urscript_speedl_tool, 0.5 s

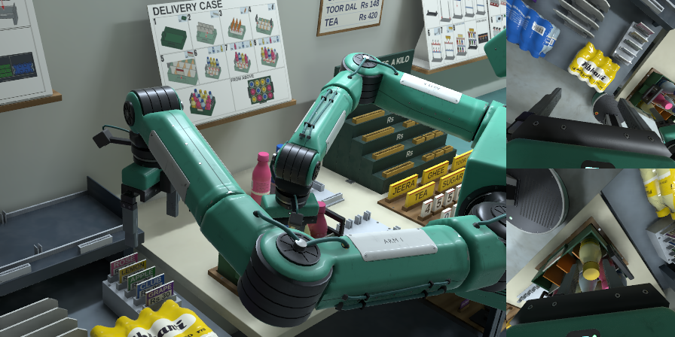R 118 752 1205, -3 99 16, -98 0 -22, 46. L -129 592 990, 1 100 0, 46 0 89, 110. Base. Camera 901, 3 43 90, 100 -7 0

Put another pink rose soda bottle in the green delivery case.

speedl(in_tool([-0.038, -0.004, -0.065, -0.01, -0.01, 0.00]), a=5) # right
rq_move(130) # right
speedl(in_tool([0.000, 0.000, 0.000, 0.00, 0.00, 0.00]), a=5) # left
rq_move(0) # left
set_base([0.000, 0.000, 0.000])
